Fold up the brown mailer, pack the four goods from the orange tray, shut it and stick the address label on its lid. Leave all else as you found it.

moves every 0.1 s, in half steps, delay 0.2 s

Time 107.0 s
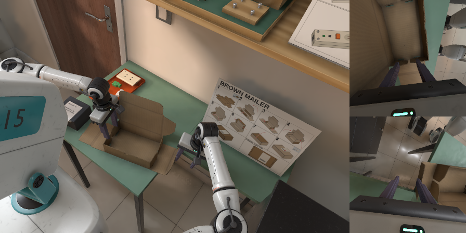C552 R531730367481598508408479534060e551666288 L451723397505600501463502407059e374656409

R455478519513500543500
R448478521512500539496
R442482525508498528500e496514505
R440486525505498515496e495504512
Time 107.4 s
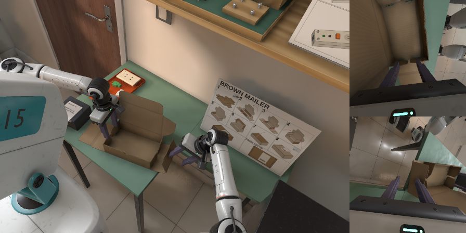C552 R522727370455587517418451530055e552672284 L451723397504600501463502407059e374656409

R444494523502500504500e494500516
R451502521498500496500e493492520
R453508521495500490500e489490528
R458510519495500488497
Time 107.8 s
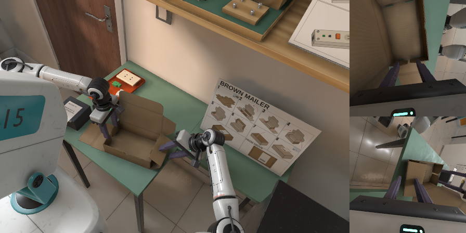C552 R509723375443580522425439527047e551674286 L451723397504600501463502407059e374655409

R466510513499502483500
R475510508503506479500
R484512500503508469500
R491516495504508456500
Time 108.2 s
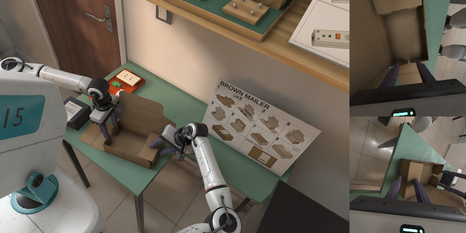C552 R500724378452585520420447529044e549671292 L451723397505600501463502407059e374655409

R494520492506508450500
R498522490509508450489
R500524487509506455500
R506524487512504461476
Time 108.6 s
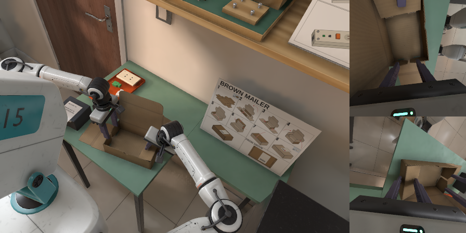C552 R497726377481595526410473533044e548663295 L451723397505600501463502407059e374655409

R507524485513502472500
R499524486510498485490
R500526484502498494490
R499526486499500502491
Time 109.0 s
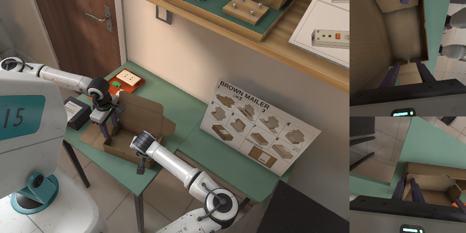C552 R499729374512592537406498535022e546658299 L451723397504600501463502407059e374655409

R499524489495500503492
R499524489492498504493
R498524490492498504494
R498522490493498502495
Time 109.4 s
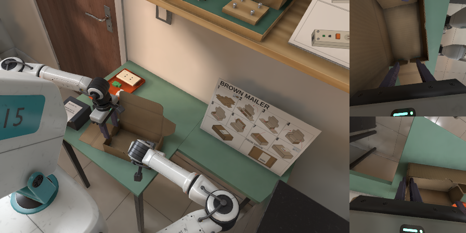C552 R499730373516589543407500536012e546659298 L451723397505600501463502407059e374655409

R498522490492498501495
R496522492490498502495
hold
hold
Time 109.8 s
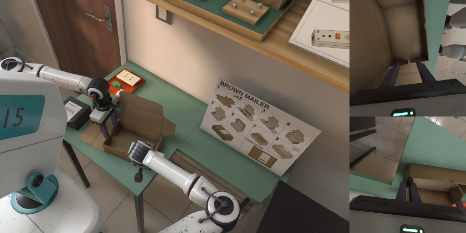C552 R500730373516589543406500535009e547659297 L451723397505600501463502407059e374655409

hold
hold
hold
hold
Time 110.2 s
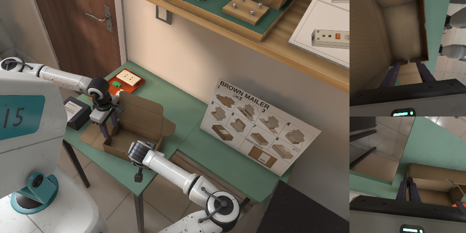C552 R500730373516589543406500535008e547659297 L451723397505600501463502407059e374655409

hold
hold
hold
hold
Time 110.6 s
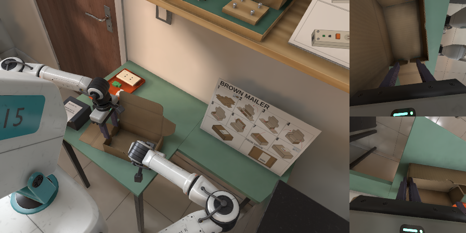C552 R500730373517589543406500535008e547659297 L451723397505600501463502407059e374655409

L496504502
L497470503496502502460
L515450497496520489460
L530448489497540479460
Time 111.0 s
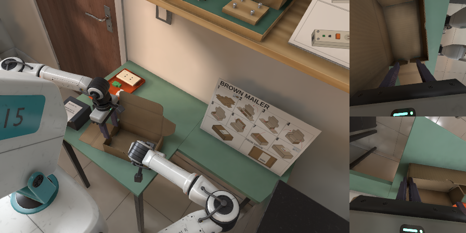C552 R500730373517589543406501535008e547659297 L450723397503600500463501407062e374655409

L540460487498548477460
L547470488500550482460
L554484486503552487479
L558494484506554490500
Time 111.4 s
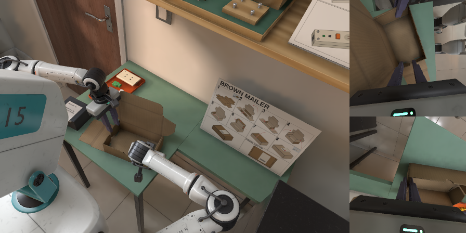C552 R500730373517589543406501535008e547659297 L456712396515599496441506419021e372654409

L561498484511554491500
L561500484512554492500e552494500
L560502482511554493500
L561502484511552493500
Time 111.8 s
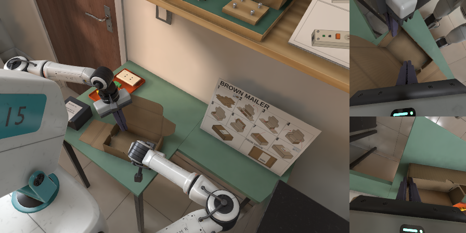C552 R500730373517589543406501535008e547659297 L468710392521597493415515449000e381654409

L561502484511552493500
L561504484511554493500
L565506482512554492500
L571510481512552492500
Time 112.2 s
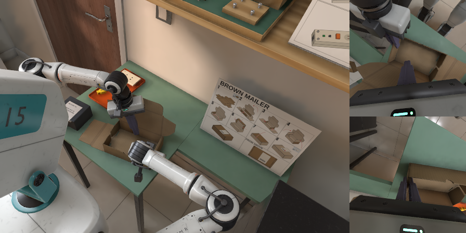C552 R500730373517589543406501535008e547659297 L482710388523597492403522489000e394654408

L574532481510540495500
L568552485508528496500
L542538491504514498500
L514514499501504498500
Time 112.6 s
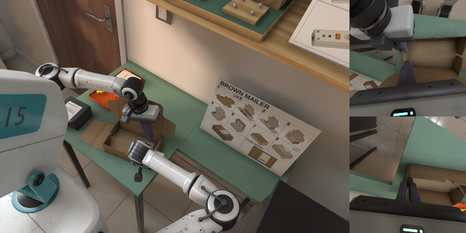C552 R500730373517589543406501535008e547659297 L497713383524597491407525527000e408656405

hold
hold
hold
hold
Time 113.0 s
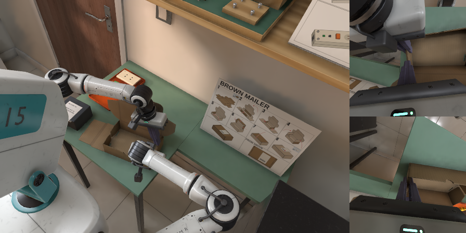C552 R500730373517589543406501535008e547659297 L502718382524597491409526534000e413659403

L500502503
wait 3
R496520492492498504506 L500512500
R496522492 L502520501
R498522493 L502524501
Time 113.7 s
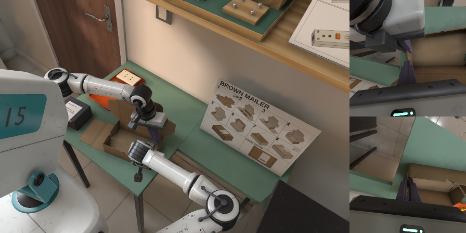C552 R500730373517589543406501535008e547659297 L502718382524597491409526533000e413659403

L503522500
L501514498
R497522495493500505506
hold
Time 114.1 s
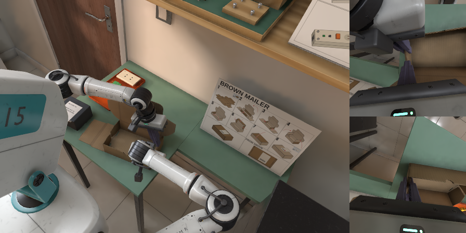C552 R500730373517589542406501535008e547659297 L502721382525597491409526533000e413661403

hold
R498522496495498503500
hold
hold
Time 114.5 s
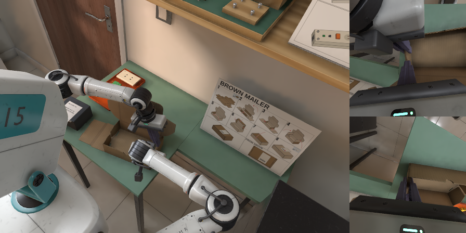C552 R500730373516589542406500535008e547659297 L502721382525596491409526533000e413661403

L501522498
L501532498
L501538498
L501544498
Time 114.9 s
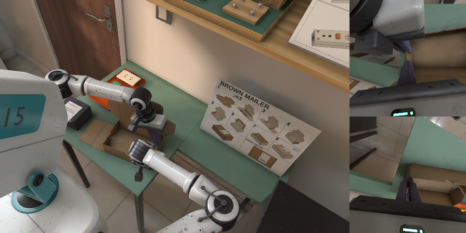C552 R500730372516589542406500535009e547659297 L502721382525596491410527533000e413661404

L501548498
L500550500
L500552500
L500554500
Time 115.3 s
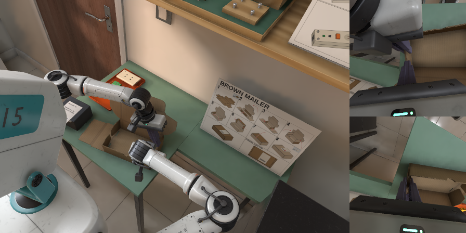C552 R500730372516589542406500535009e547659297 L502721382526596491410528533000e412661404

hold
hold
hold
hold
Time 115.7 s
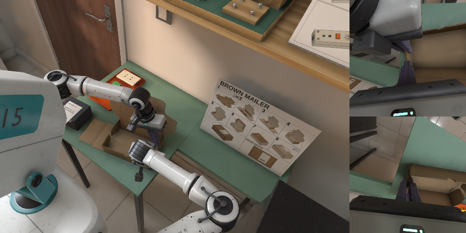C552 R500730372516589542406500535009e547659297 L502722382527596490410528533000e412662404

hold
hold
R498518496495498503506 L500554500
hold
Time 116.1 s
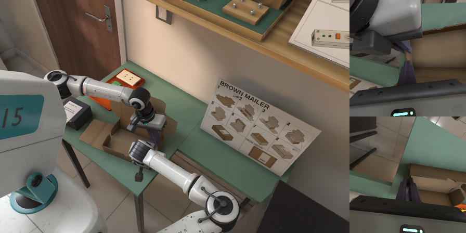C552 R500731372516589542406500535009e547659297 L502722382527596490410528533000e412662404

L500554500
hold
hold
hold
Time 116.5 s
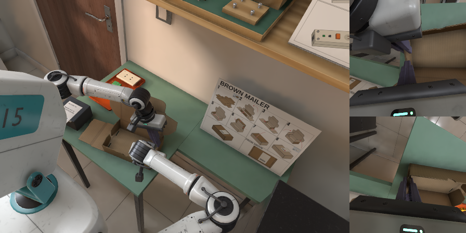C552 R500731372515589542406500535009e547660297 L503722382527596490410529533000e412662404

hold
hold
L500554500
L500556500
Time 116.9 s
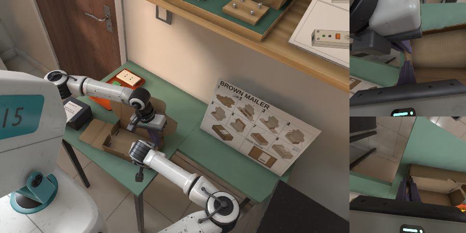C552 R500731372515590542406500535009e547660297 L503722382527596490410529533000e412662404

hold
R500516497496500502506
hold
hold
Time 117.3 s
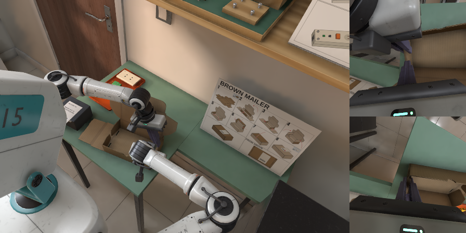C552 R500731372515590542406500535009e547660297 L503722382527596490410529533000e412662404

hold
hold
hold
hold
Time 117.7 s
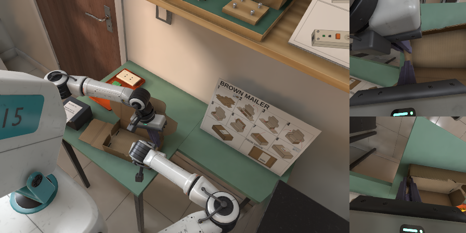C552 R500731372515590542406500535009e547660297 L503722382527596490410529533000e412662404

R498516496
L500556500
hold
R500516497
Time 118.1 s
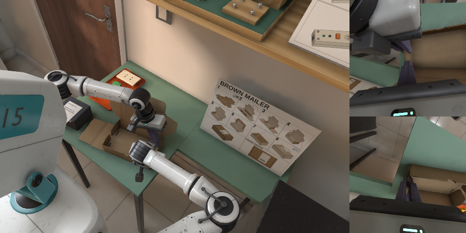C552 R500731372515590542406500535009e547660297 L503722382527596490410529533000e412662404

hold
hold
hold
hold
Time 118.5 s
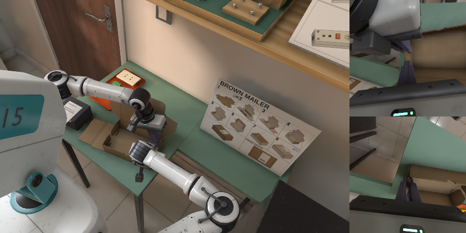C552 R500731372515590542406500535009e547660297 L503722382527596490410528533000e412662404

hold
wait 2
R500516497 L500556500
R498518496
hold
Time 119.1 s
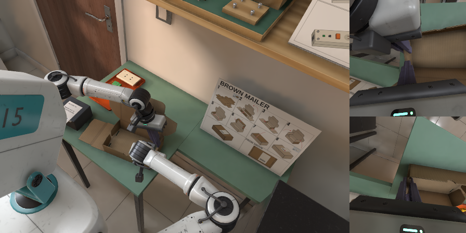C552 R500731372515590542406500535009e547660297 L503722382527596490410529533000e412662404

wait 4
R500512500496498502490 L499510502
R503508503 L490466505502500507516
R514506502496500502500 L459440520507506514500
R527506502496504502500 L421440540510512519500
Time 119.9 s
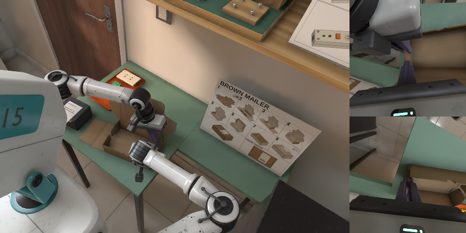C552 R500731372516590541406500535009e547660297 L502722382525596490410527534000e412662404

R534506500497506500500 L399468551509510521500e446464514
R533506499497506500500 L391490551506504518500
R533506499497506500500 L388500549505502515500
R533506499497506500500 L388502549505500515500
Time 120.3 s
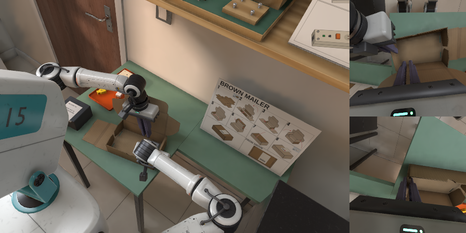C552 R504731373516590541407500536009e548660294 L488711390514599495410515540016e405654405

R533506499497506500500 L388506549504500514500
R533506499497506500500 L389512547504500511500
R521510497497506500500 L390524549502500507500
R508512496 L392534547e397516491
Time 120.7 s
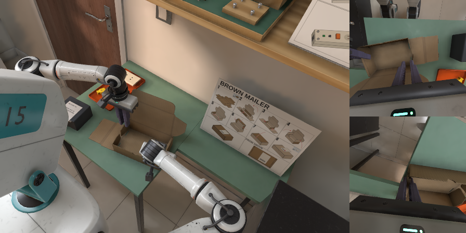C552 R510731372517590540408500539009e550660291 L463711401504600499409504541016e387653409

R502516494 L395540547500500503500
R502520494e501498498 L403548543
R501520493 L429574531
L458592519
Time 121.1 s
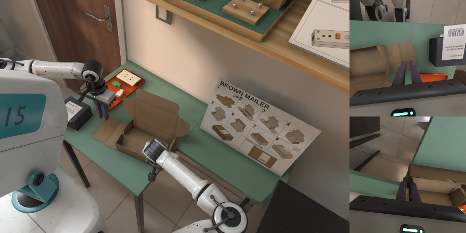C552 R513731372518590540409500541009e550660290 L439718412501600500409501541016e364657408

L482564509
hold
hold
L502500501
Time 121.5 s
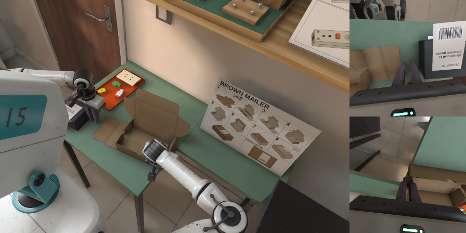C552 R513731372518590540409500541009e550659290 L428733417500600500409500541016e354664405

L502502501
L503512500
L503522497
L502528494e502502501
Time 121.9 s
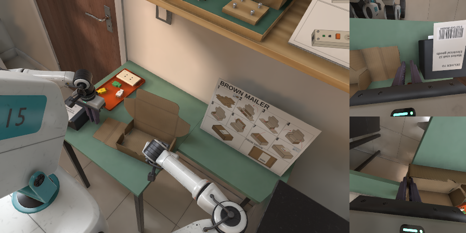C552 R513731372518590540409500541009e550659290 L428734417500600500409500541016e354664405

L504526495
L508516496
L511506496
L515504495
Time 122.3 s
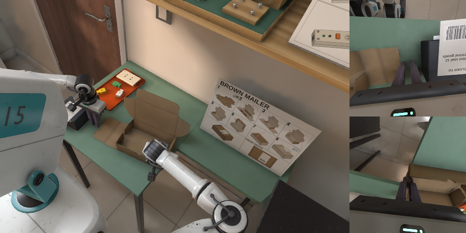C552 R513731372518590540409500541009e550658290 L429739416500600500409500541016e355665405

L515504495
L512504495
L510502495
L510494495
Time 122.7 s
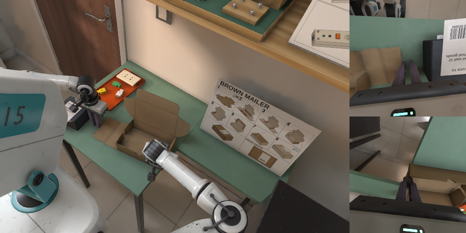C552 R513731372518590540409500541009e550658290 L430739415499600500409499541015e356665406

L510484495
L512472495
L516466493
L523464491
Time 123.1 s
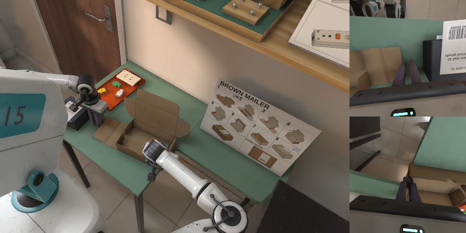C552 R513731372518590540409500541009e550658290 L430737415499600501409499541015e357664406

L528466489
L530470486
L526478488
L488500505
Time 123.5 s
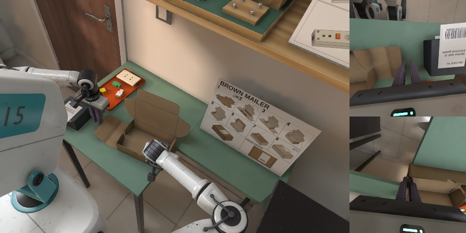C552 R513731372518590539409500542009e550658290 L433729414499600501409499541015e359662407

L449526523
L459554518
L495568503
L515546495e513510506
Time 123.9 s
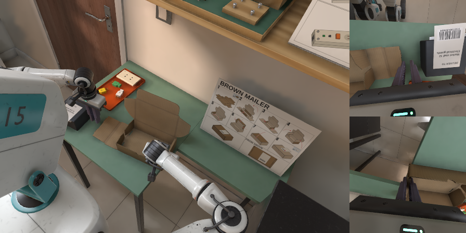C552 R513731372518590539409500542009e550658290 L428731416500600500409500541016e356662405

L518512494e515498507
L518482494e515492504
L518466494e515486504
L522460493
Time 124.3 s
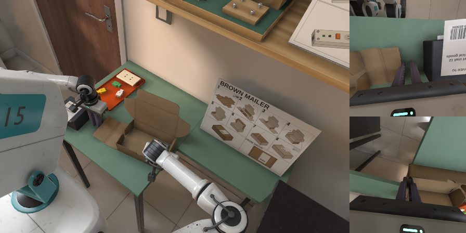C552 R513731372518590539409500541009e550658290 L430738415500600500409500541016e356665406

L523466491500500497521
L522474493495500490500
L518482494491500482537
L518492494490500478500
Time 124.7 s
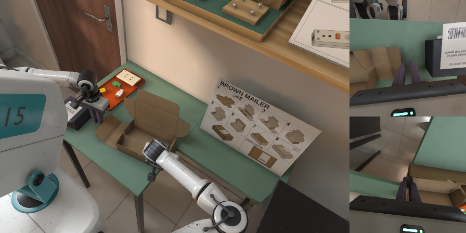C552 R513731372518590539409500542009e550658290 L434730413501600500409501541015e359662407

L521506491490500478523
L521514491491500477500
L523516491488500474500
L530502486485500469500
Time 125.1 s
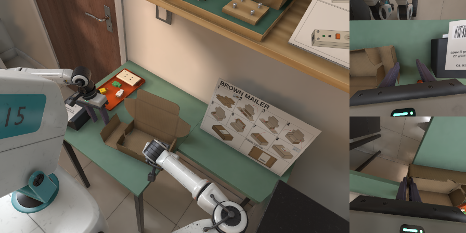C552 R513731372518590539409500542009e550658290 L438729412517598492410518541059e354663405

L537484484483500462496
L545476481484500460500
L554476480484500463492
L559478477488500474500
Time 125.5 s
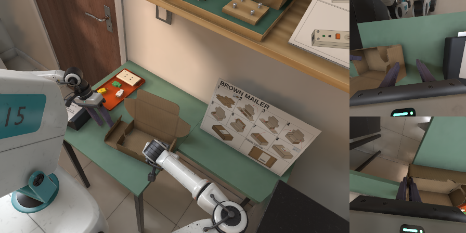C552 R513731372518590539409500541009e550658290 L444728408541589481419545537059e346667401

L559484477493500484496
L556492477498500496500e534498519
L552498479502500504497e546492523
L548504480504500511500
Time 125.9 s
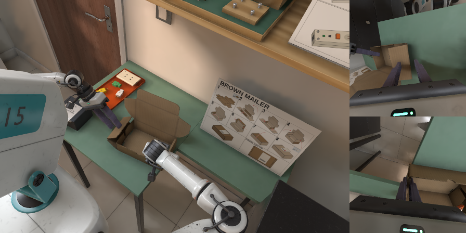C552 R513731372518590539409500542009e550658290 L456724403556579475428561533047e346669401

L541508482505498512500
L531508485511496512500
L523508485517496514500
L511512483525494524500
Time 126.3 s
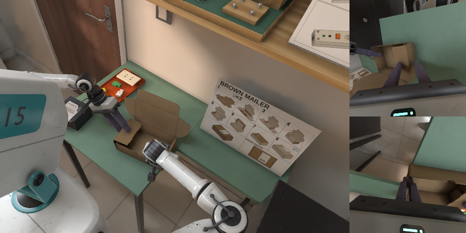C552 R513731372518590539409500542009e550658290 L466724399550584479423554534044e357667406

R500520497 L503514484534492531497
L498518487540492534500
L495520490541492532489
R500520497499500502500 L489522491540494527500e585468502
